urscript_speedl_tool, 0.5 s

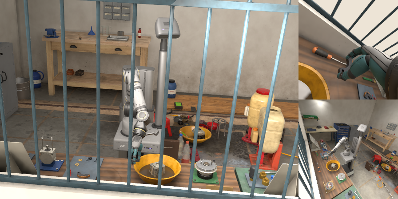R -20 845 1410, 2 97 -24, -39 -21 -89, 56, tips 13 6 105, 18 68 106, 3 81 105. Base. Camera 1796, 2 35 94, 100 -5 0

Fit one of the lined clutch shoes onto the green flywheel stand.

speedl(in_tool([0.173, -0.022, 0.013, 0.00, 0.07, -0.73]), a=5)
rq_move(124)
set_thumb([0.000, -0.001, 0.002])
set_index([0.000, 0.000, 0.000])
set_middle([0.001, 0.003, 0.000])
set_base([0.000, 0.000, 0.000])
